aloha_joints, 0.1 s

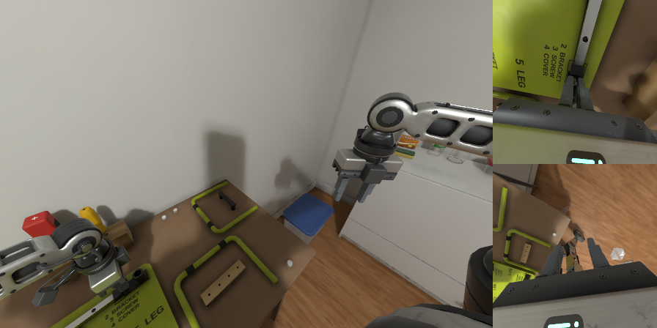R joints 66 101 -57 128 99 -94 59, 279 -400 266, 0 0 -100, -52 -85 0, 46. L joints 67 41 -90 96 -108 77 -15, 435 181 49, -1 -1 -100, 95 32 -2, 8. Torso joints 468. Base. Head -25 34. Camera 120 -38 561, 75 -36 -55, -43 -90 0
[1.172, 0.724, -1.574, 1.668, -1.882, 1.337, -0.264, 0.07, 1.156, 1.770, -1.003, 2.227, 1.735, -1.645, 1.036, 0.42, 0.468, 0.000, 0.000, 0.000, -0.445, 0.586]

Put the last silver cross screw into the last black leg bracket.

[1.165, 0.719, -1.577, 1.660, -1.889, 1.329, -0.263, 0.00, 1.156, 1.770, -1.002, 2.227, 1.735, -1.645, 1.036, 0.42, 0.468, 0.000, 0.000, 0.000, -0.445, 0.586]
